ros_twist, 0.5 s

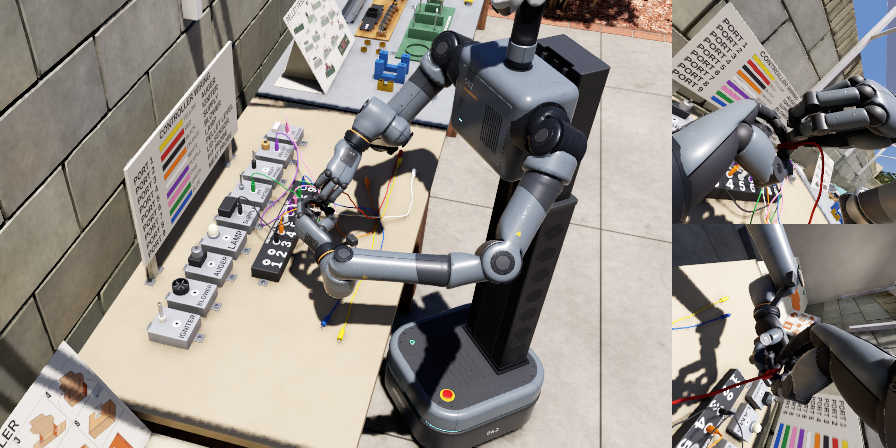R 540 -13 262, 47 -32 -82, 58 81 1, 26, tips 17 26 123, 25 68 124, 6 68 125, -13 40 67. L 547 -26 226, -60 -80 4, -78 58 -23, 0, tips 17 -34 107, 25 -56 110, 6 -45 63, -14 -43 56. Base. Camera 1089 1214 1361, -32 -67 -66, -91 41 3

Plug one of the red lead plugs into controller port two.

right_twist: {linear: {x: -0.004, y: 0.004, z: -0.030}, angular: {x: 0.02, y: 0.00, z: 0.00}}
right_gripper: {position: 0.026}
right_thumb: {thumb_x: 0.000, thumb_y: 0.000, thumb_z: 0.000}
right_index: {index_x: 0.000, index_y: 0.000, index_z: 0.000}
right_middle: {middle_x: 0.000, middle_y: 0.000, middle_z: 0.000}
right_ring: {ring_x: 0.000, ring_y: 0.000, ring_z: 0.000}
left_twist: {linear: {x: 0.000, y: 0.000, z: 0.000}, angular: {x: 0.00, y: 0.00, z: 0.00}}
left_gripper: {position: 0.000}
left_thumb: {thumb_x: 0.000, thumb_y: 0.000, thumb_z: 0.000}
left_index: {index_x: 0.000, index_y: 0.000, index_z: 0.000}
left_middle: {middle_x: 0.000, middle_y: 0.000, middle_z: 0.000}
left_ring: {ring_x: 0.000, ring_y: 0.000, ring_z: 0.000}
cmd_vel: {linear: {x: 0.000, y: 0.000}, angular: {z: 0.000}}
